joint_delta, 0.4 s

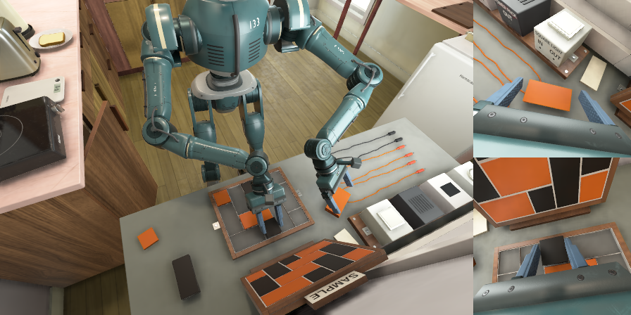R joints 62 13 -79 76 -153 66 62, 617 -5 51, 65 8 -76, 14 -99 1, 48. L joints 71 36 -93 90 -148 84 103, 584 258 55, 52 44 -73, 64 -77 0, 110. Torso joints 384. Base. Camera 807 -175 739, -55 15 -82, 25 97 1

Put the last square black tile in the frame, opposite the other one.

R491499497495492489505492 L489500494494490482498500 B500500500
